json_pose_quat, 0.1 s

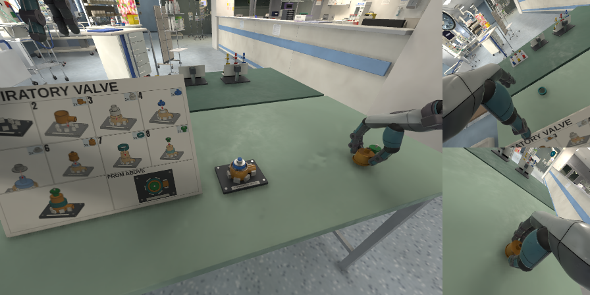R 541 -558 39, 0 0 -100, 100 -7 0, 36, tips 22 29 153, 33 85 155, 9 86 154. L 769 190 355, 0 1 -100, -100 0 0, 119, tips 21 14 152, 30 -130 154, 6 -130 154. Base. Camera 264 -23 382, 76 -21 -62, -27 -96 0
{"right": {"position": [0.541, -0.558, 0.039], "rotation": [0.001, -0.733, -0.680, 0.001], "gripper": 0.036, "thumb": [0.022, 0.029, 0.153], "index": [0.033, 0.085, 0.155], "middle": [0.009, 0.086, 0.154]}, "left": {"position": [0.769, 0.190, 0.355], "rotation": [0.004, -0.707, 0.707, 0.002], "gripper": 0.119, "thumb": [0.021, 0.014, 0.152], "index": [0.030, -0.130, 0.154], "middle": [0.006, -0.130, 0.154]}, "base": [0.000, 0.000, 0.000]}

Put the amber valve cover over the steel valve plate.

{"right": {"position": [0.541, -0.552, 0.052], "rotation": [0.001, -0.731, -0.682, 0.001], "gripper": 0.021, "thumb": [0.022, 0.039, 0.151], "index": [0.032, 0.078, 0.154], "middle": [0.009, 0.081, 0.152]}}
